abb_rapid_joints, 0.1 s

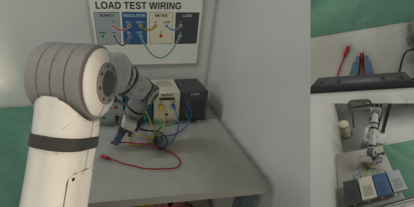R joints -6 24 97 30 71 -119, 548 158 40, -19 46 -87, 93 37 -1, 10. Torso joints 268. Base. Camera 54 -167 480, 84 30 -45, 34 -94 1
MoveAbsJ [-6.0,23.7,96.8,30.1,71.5,-118.6], vmax, fine, tool0;
g_MoveTo 10.5;
Set_torso [267.8];
Set_base [0.0,0.0,0.0];

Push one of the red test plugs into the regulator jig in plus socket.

MoveAbsJ [-5.2,18.8,98.2,32.6,67.3,-104.1], vmax, fine, tool0;
g_MoveTo 0.4;
Set_base [-0.1,0.0,0.0];
